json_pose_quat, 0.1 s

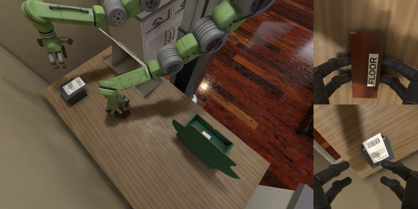R 605 -399 1013, 21 0 -98, 49 87 11, 61, tips 18 -39 139, 18 38 140, -18 38 139, -18 -39 140. L 540 -66 806, 0 -1 -100, 100 3 0, 53, tips 19 35 134, 18 -34 133, -18 -34 133, -18 35 133. Base. Camera 633 323 1625, -31 -27 -91, -69 72 2
{"right": {"position": [0.605, -0.399, 1.013], "rotation": [0.102, 0.258, 0.960, 0.027], "gripper": 0.061, "thumb": [0.018, -0.039, 0.139], "index": [0.018, 0.038, 0.140], "middle": [-0.018, 0.038, 0.139], "ring": [-0.018, -0.039, 0.140]}, "left": {"position": [0.540, -0.066, 0.806], "rotation": [0.003, 0.697, 0.717, -0.001], "gripper": 0.053, "thumb": [0.019, 0.035, 0.134], "index": [0.018, -0.034, 0.133], "middle": [-0.018, -0.034, 0.133], "ring": [-0.018, 0.035, 0.133]}, "base": [0.000, 0.000, 0.000]}

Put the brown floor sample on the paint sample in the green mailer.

{"right": {"position": [0.605, -0.399, 1.014], "thumb": [0.018, -0.039, 0.140], "index": [0.018, 0.039, 0.140], "middle": [-0.018, 0.039, 0.139], "ring": [-0.018, -0.038, 0.140]}, "left": {"position": [0.539, -0.066, 0.808], "gripper": 0.035, "thumb": [0.019, 0.027, 0.136], "index": [0.018, -0.019, 0.129], "middle": [-0.018, -0.019, 0.128], "ring": [-0.018, 0.019, 0.129]}}
